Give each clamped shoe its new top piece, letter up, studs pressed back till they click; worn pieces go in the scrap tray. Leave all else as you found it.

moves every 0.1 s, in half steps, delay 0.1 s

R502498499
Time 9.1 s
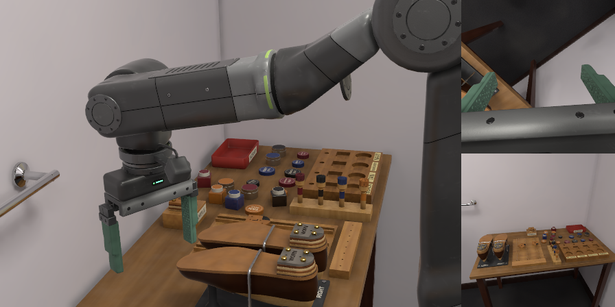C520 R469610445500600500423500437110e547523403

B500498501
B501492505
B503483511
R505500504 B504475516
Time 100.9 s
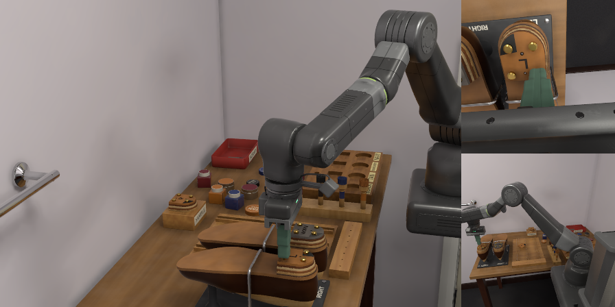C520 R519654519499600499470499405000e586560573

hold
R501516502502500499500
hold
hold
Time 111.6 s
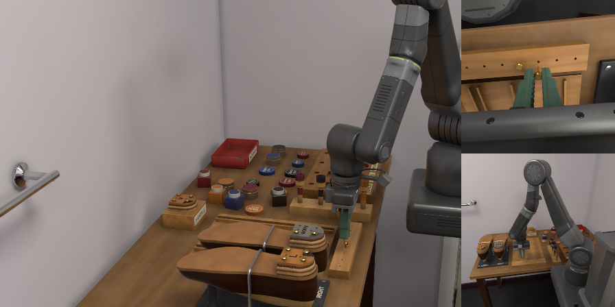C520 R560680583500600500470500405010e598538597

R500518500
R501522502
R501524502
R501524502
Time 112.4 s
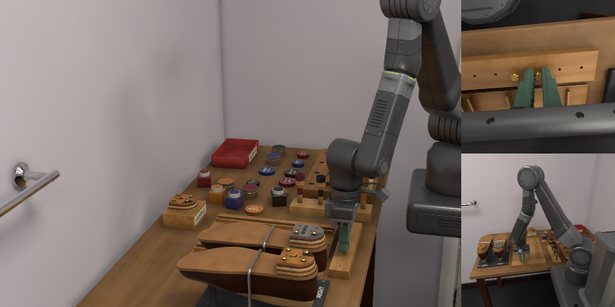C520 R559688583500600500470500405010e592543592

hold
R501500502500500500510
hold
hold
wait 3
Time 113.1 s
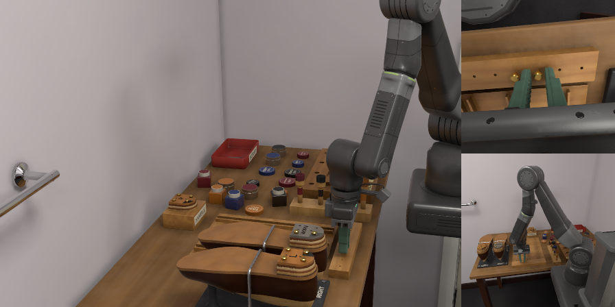C520 R559688583500600500470500405020e592543592

R500488500
R501472497
R494446487
R481420469
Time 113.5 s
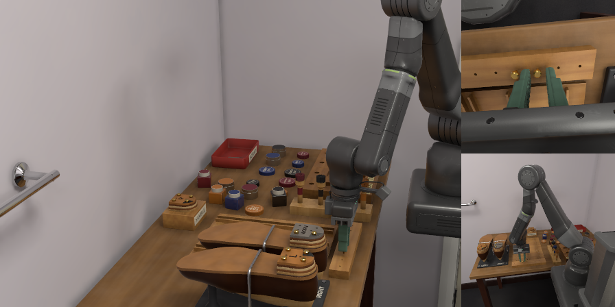C520 R559684582500600500470500405020e596540595

R470404450
R461400432
R454404420
R450412413
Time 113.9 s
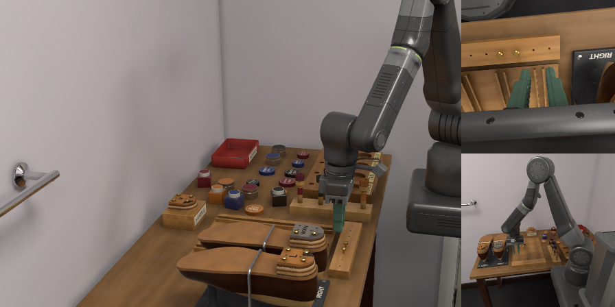C520 R552664570500600500470500405020e604534600

R445426406
R442444402
R451476415
R465514442
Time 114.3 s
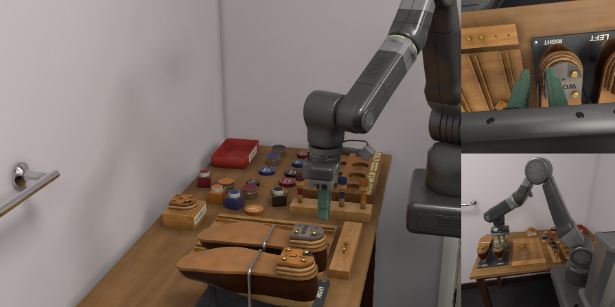C520 R540650550500600500470500405020e601538593

R481532469
R495530489
R502518499
R501508502
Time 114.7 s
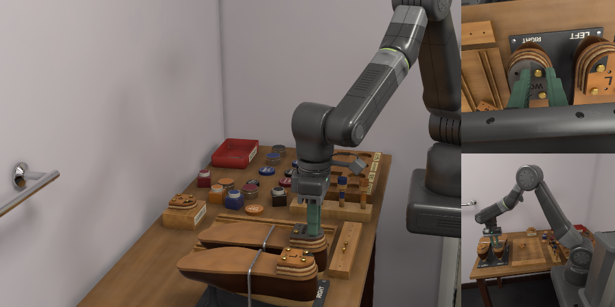C520 R537655544500600500470500405020e597542588

hold
hold
hold
R502500503500500500481
hold
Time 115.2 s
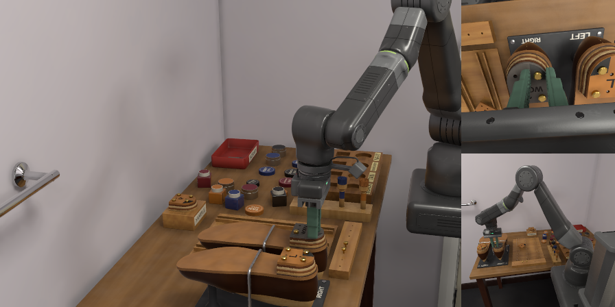C520 R537656544500600500470500405020e597542588

R501498502
hold
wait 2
R501492502
R501482502
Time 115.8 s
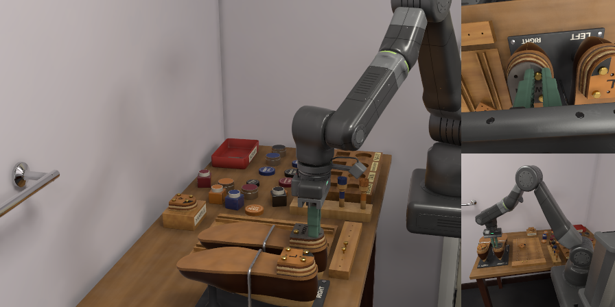C520 R537656544500600500470500405010e597543588

R501462502
R501450502
R509448513
R523456533
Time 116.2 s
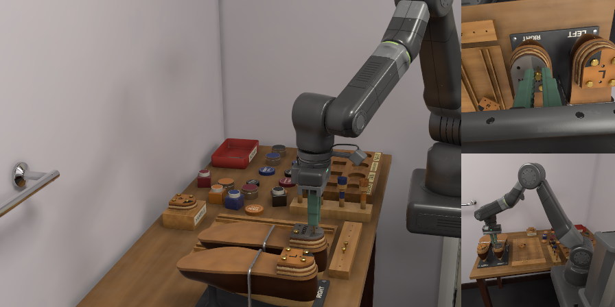C520 R537647545500600500470500405010e600539592

R539484560
R552530583
R559570593
R558592591
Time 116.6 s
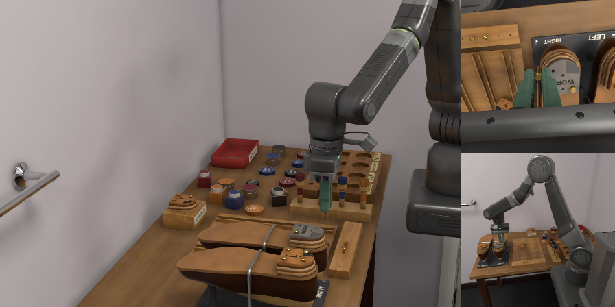C520 R547652560500600500470500405010e606533600

R553602580
R544606567
R531592549
R518568529
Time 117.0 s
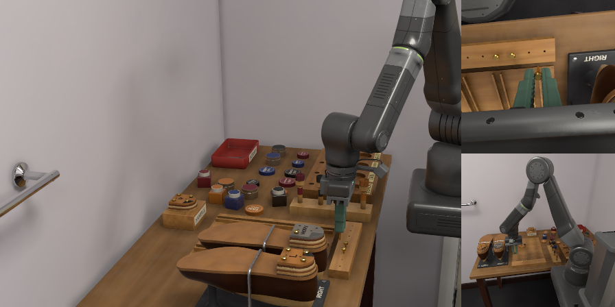C520 R556674574500600500470500405010e601537597

R509540513
R503516505
hold
hold
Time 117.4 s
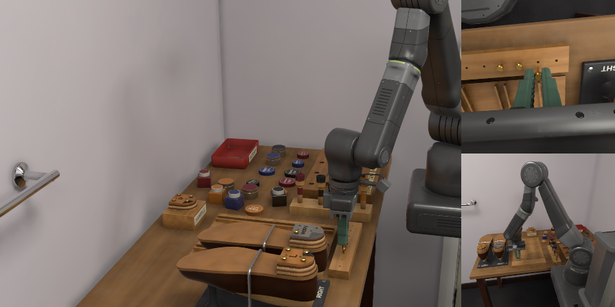C520 R557679576500600500470500405010e598539594

hold
R500506500
R500512500
R501518502
R499518503
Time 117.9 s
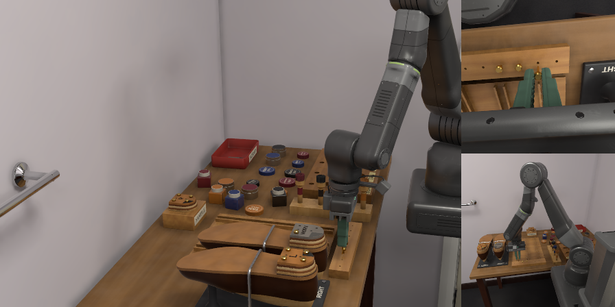C520 R557681576500600500470500405010e597540593

R499522503
R501524502
R501522502
R501518502
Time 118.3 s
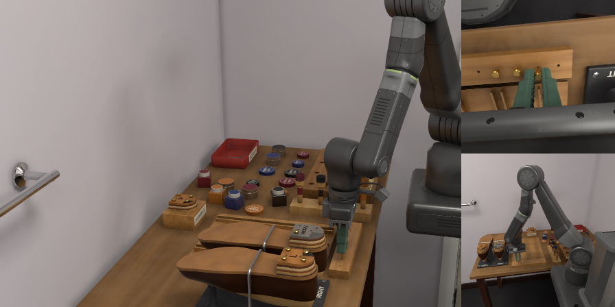C520 R557686576500600500470500405010e593544590

R501510502
hold
hold
R501500502500500500510
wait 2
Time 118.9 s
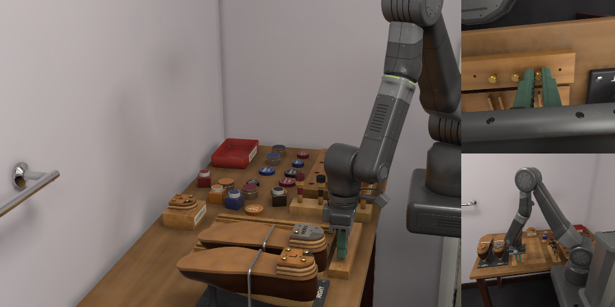C520 R557688576500600500470500405010e593545589

hold
R500496500
R500478500
R498456497
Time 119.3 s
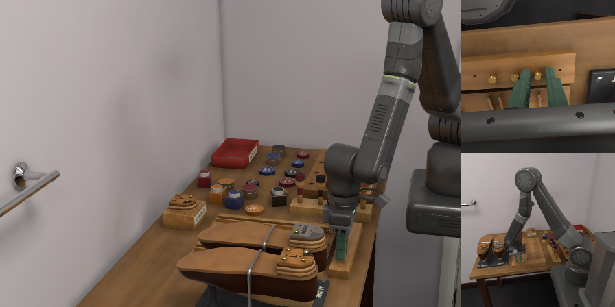C520 R557687576500600500470500405020e593544590

R489426488
R476404475
R462394463
R452396451
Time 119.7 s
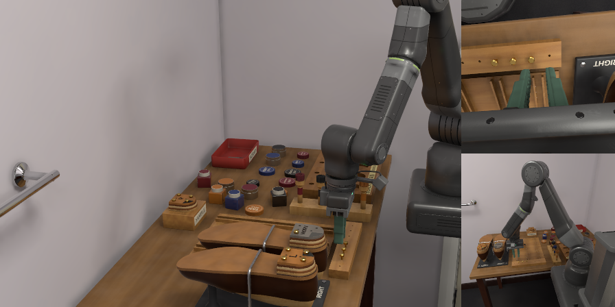C520 R553671572500600500470500405020e602536598

R438402438
R428412428
R420436419
R419464417
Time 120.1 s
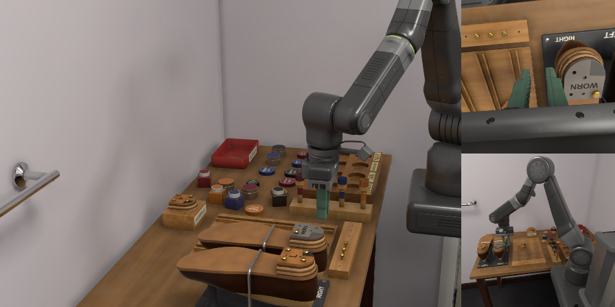C520 R540651558500600500470500405020e600537597

R437506437
R462540463
R485544486
R496530498
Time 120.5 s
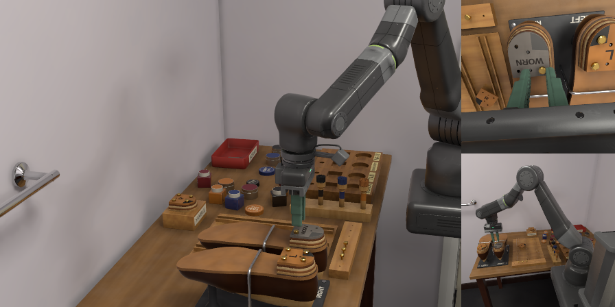C520 R528654546500600501470501405020e592545589

hold
hold
hold
R503500501500500500481
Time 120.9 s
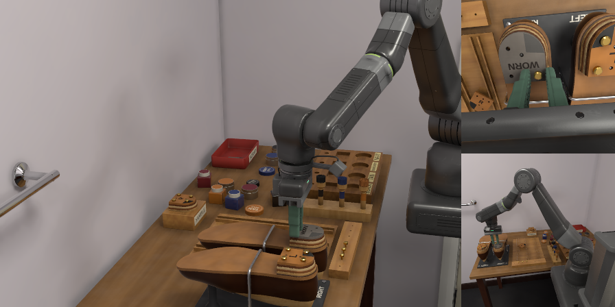C520 R528656546500600500470500405020e592545588

hold
hold
hold
hold
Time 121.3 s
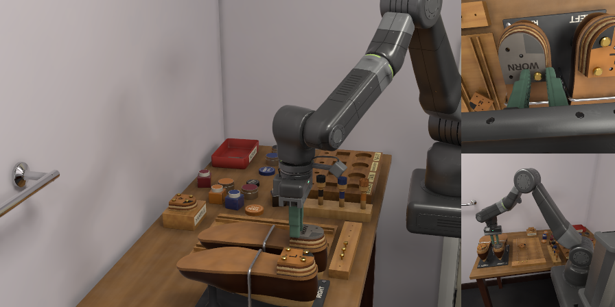C520 R528656546500600500470500405010e592545588

R501498502
R501492502
R501482502
R501462502
R502450503
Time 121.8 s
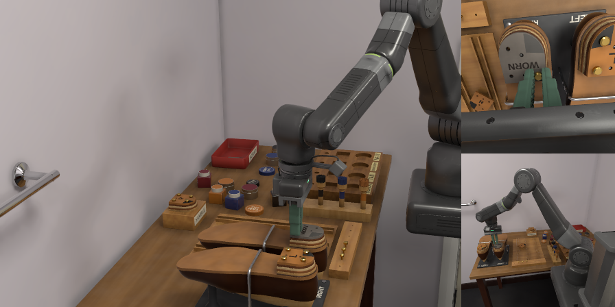C520 R528654546500600500470500405010e593544589

R509450513
R520458530
R539480556
R556510585
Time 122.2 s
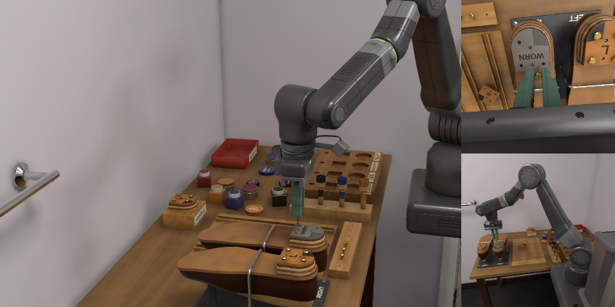C520 R531645550500600500470500405010e598538596

R568536602
R570550605500500500500
R569556603
R568558602
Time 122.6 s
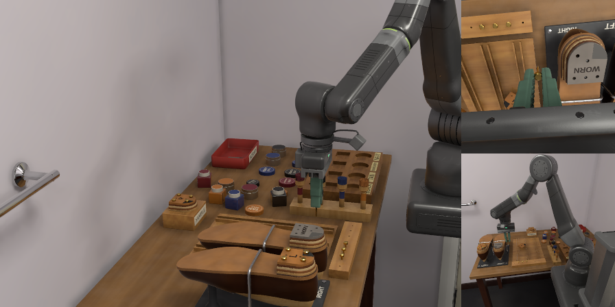C520 R544653571500600500470500405010e605531606

R568560602
R568560602
R564562597
R558564588
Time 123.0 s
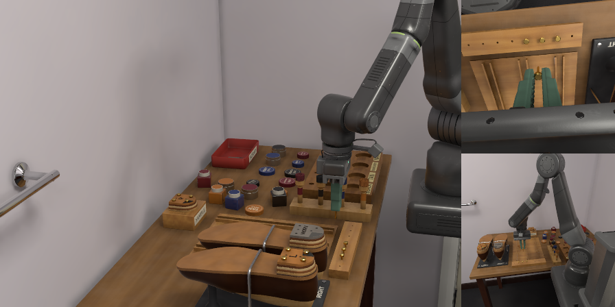C520 R558666592500600500470500405010e605530610

R545560569
R524550539
R510532515
R503514505
